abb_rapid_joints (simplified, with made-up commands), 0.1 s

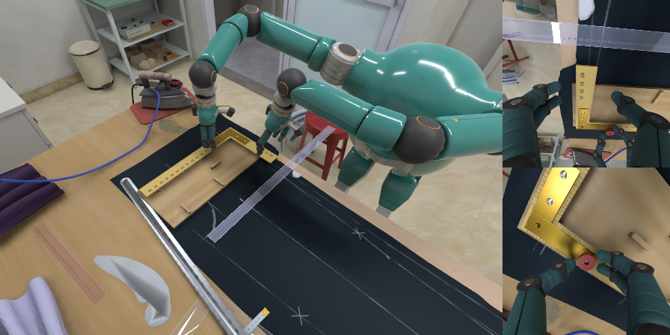R joints 123 105 -96 102 103 -81 -18, 477 -448 46, 1 0 -100, 77 64 1, 30, tips 0 -24 145, 12 23 147, -12 23 146. L joints 136 6 -75 71 -81 78 95, 392 -270 80, 1 -22 -97, 100 2 1, 74, tips 0 46 145, 12 -45 147, -12 -45 147. Torso joints 334. Base. Camera 895 105 672, -49 -44 -75, -67 75 0
T_ROB_R: MoveAbsJ [123.4,104.6,-96.2,102.2,103.3,-81.2,-17.7], v10, fine, tool0;
T_ROB_R: g_MoveTo 30.3;
T_ROB_R: Set_thumb [0.0,-24.1,144.9];
T_ROB_R: Set_index [11.5,23.3,146.5];
T_ROB_R: Set_middle [-11.5,23.4,146.1];
T_ROB_L: MoveAbsJ [135.8,6.5,-75.3,70.6,-80.9,78.2,94.9], v10, fine, tool0;
T_ROB_L: g_MoveTo 73.7;
T_ROB_L: Set_thumb [0.0,46.2,145.5];
T_ROB_L: Set_index [11.5,-44.6,146.8];
T_ROB_L: Set_middle [-11.5,-44.6,146.8];
Set_torso [333.8];
Set_base [0.0,0.0,0.0];

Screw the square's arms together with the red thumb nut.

T_ROB_R: MoveAbsJ [121.0,104.5,-93.8,102.1,103.4,-81.1,-46.4], v100, fine, tool0;
T_ROB_R: g_MoveTo 30.1;
T_ROB_R: Set_thumb [0.0,-23.7,144.9];
T_ROB_R: Set_index [11.5,22.5,146.5];
T_ROB_R: Set_middle [-11.5,23.0,146.1];
T_ROB_L: MoveAbsJ [135.0,6.5,-75.6,70.9,-81.2,77.5,95.1], v50, fine, tool0;
T_ROB_L: g_MoveTo 74.5;
T_ROB_L: Set_thumb [0.0,46.7,145.6];
T_ROB_L: Set_index [11.5,-45.0,146.8];
T_ROB_L: Set_middle [-11.5,-45.0,146.8];
Set_base [0.0,-0.1,0.0];
